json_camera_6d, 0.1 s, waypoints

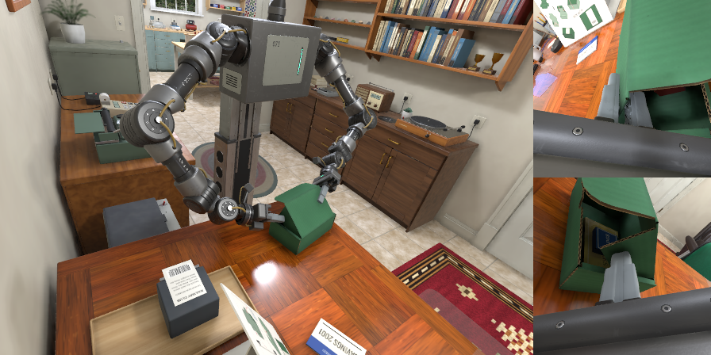R 45 138 890, 83 19 52, 56 -36 -75, 0. L 191 84 974, -39 71 -58, -51 36 78, 8. Base. Camera 668, 13 -85 -52
{"right": {"position": [0.045, 0.138, 0.890], "rotation": [-0.049, -0.913, 0.405, 0.556, -0.362, -0.749], "gripper": 0.000}, "left": {"position": [0.191, 0.084, 0.974], "rotation": [-0.764, -0.606, -0.220, -0.510, 0.359, 0.782], "gripper": 0.008}, "base": [0.000, 0.000, 0.000]}

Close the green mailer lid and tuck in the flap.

{"right": {"position": [0.031, 0.135, 0.883], "rotation": [-0.032, -0.925, 0.378, 0.573, -0.327, -0.752], "gripper": 0.008}, "left": {"position": [0.187, 0.087, 0.978], "rotation": [-0.783, -0.589, -0.200, -0.492, 0.388, 0.780], "gripper": 0.004}, "base": [0.000, 0.000, 0.001]}
